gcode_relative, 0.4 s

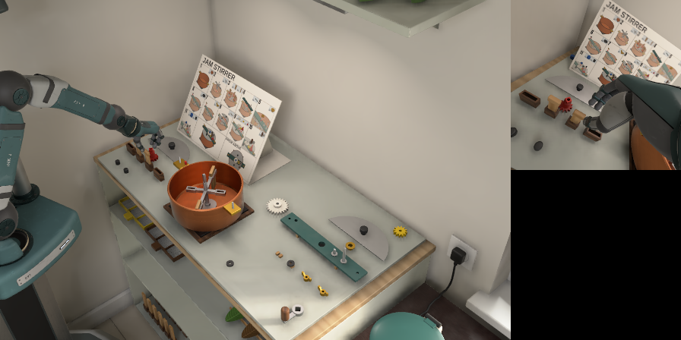R 100 553 122, -20 9 -97, 39 92 0, 25, tips 15 27 124, 24 66 126, 7 67 125. Base. Camera 1208 -564 1270, -41 65 -64, 86 50 -4

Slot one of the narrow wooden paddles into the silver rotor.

G91 G1 X-11.8 Y4.0 Z-26.7 A0.2 B0.3 C0.6 S26.6
